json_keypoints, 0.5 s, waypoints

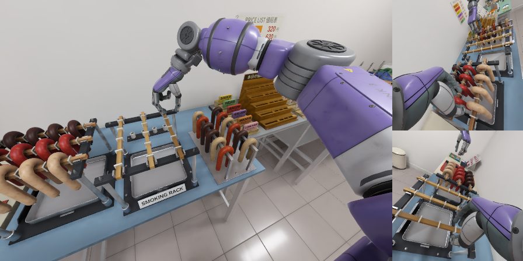R 582 -95 1068, -7 -6 -100, 24 97 -8, 29, tips 15 25 124, 24 69 125, 7 69 126, -10 40 66. L 507 404 1118, 0 0 -100, -71 71 0, 30, tips 15 -24 125, 24 -69 125, 6 -69 125, -10 -40 66. Base. Camera 169 -31 1312, 71 -28 -64, -37 -93 0
{"right": {"points": [590.2, -87.4, 1187.2, 575.8, -119.0, 1069.7, 587.7, -71.1, 1065.8], "thumb": [15.2, 24.7, 124.5], "index": [23.7, 68.8, 125.1], "middle": [6.6, 69.4, 125.6], "ring": [-9.9, 40.3, 65.9]}, "left": {"points": [507.7, 403.6, 1238.0, 489.8, 421.2, 1118.0, 525.1, 385.8, 1117.9], "thumb": [14.7, -24.2, 124.6], "index": [23.9, -69.3, 125.2], "middle": [6.3, -69.2, 125.3], "ring": [-9.9, -40.0, 65.6]}, "base": [0.0, 0.0, 0.000]}

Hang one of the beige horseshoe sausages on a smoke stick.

{"right": {"points": [620.5, -137.4, 1184.4, 598.2, -161.4, 1066.3, 626.6, -121.0, 1063.1], "thumb": [14.8, 24.0, 124.5], "index": [23.8, 68.8, 125.6], "middle": [6.6, 69.3, 125.6], "ring": [-9.9, 40.4, 65.2]}, "left": {"points": [507.9, 404.2, 1238.0, 490.0, 421.6, 1118.0, 525.2, 386.1, 1118.0], "thumb": [14.7, -24.3, 124.6], "index": [23.8, -68.8, 125.3], "middle": [6.3, -68.9, 125.3], "ring": [-9.9, -40.0, 65.7]}, "base": [0.1, 0.1, 0.000]}
